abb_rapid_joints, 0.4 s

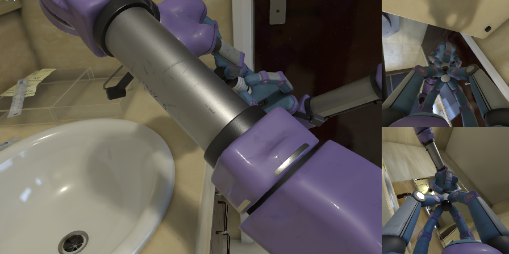R joints 22 -7 33 -111 135 52, 519 37 908, 0 77 64, 70 -46 55, 21, tips 0 -20 177, 22 -1 177, 2 21 177, -19 0 176. L joints 13 8 106 113 -135 -92, 519 97 959, 0 -77 -64, 97 15 -17, 18, tips 0 20 177, 18 -1 177, -2 -18 177, -19 2 177. Camera 202 471 1161, 62 -58 -53, -72 -68 -11
T_ROB_R: MoveAbsJ [22.5,-7.1,32.7,-111.1,135.5,52.3], vmax, fine, tool0;
T_ROB_R: g_MoveTo 20.7;
T_ROB_R: Set_thumb [0.0,-19.7,176.8];
T_ROB_R: Set_index [21.6,-1.1,177.4];
T_ROB_R: Set_middle [2.1,20.5,176.8];
T_ROB_R: Set_ring [-19.0,0.3,176.3];
T_ROB_L: MoveAbsJ [13.1,8.5,106.2,112.9,-135.3,-91.7], vmax, fine, tool0;
T_ROB_L: g_MoveTo 18.1;
T_ROB_L: Set_thumb [0.0,19.6,177.3];
T_ROB_L: Set_index [18.3,-1.1,176.8];
T_ROB_L: Set_middle [-2.3,-18.1,176.8];
T_ROB_L: Set_ring [-19.1,1.8,177.1];

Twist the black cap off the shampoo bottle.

T_ROB_R: MoveAbsJ [22.4,-7.2,32.9,-111.0,135.3,52.0], vmax, fine, tool0;
T_ROB_R: g_MoveTo 3.6;
T_ROB_R: Set_thumb [-1.0,-7.3,169.6];
T_ROB_R: Set_index [0.9,-3.3,165.7];
T_ROB_R: Set_middle [-0.3,2.1,166.0];
T_ROB_R: Set_ring [-5.4,4.0,168.2];
T_ROB_L: MoveAbsJ [13.1,8.3,106.2,112.8,-135.2,-89.5], vmax, fine, tool0;
T_ROB_L: g_MoveTo 1.9;
T_ROB_L: Set_thumb [1.0,6.7,170.8];
T_ROB_L: Set_index [2.1,-1.6,168.4];
T_ROB_L: Set_middle [0.6,-0.6,167.4];
T_ROB_L: Set_ring [4.0,2.0,163.4];
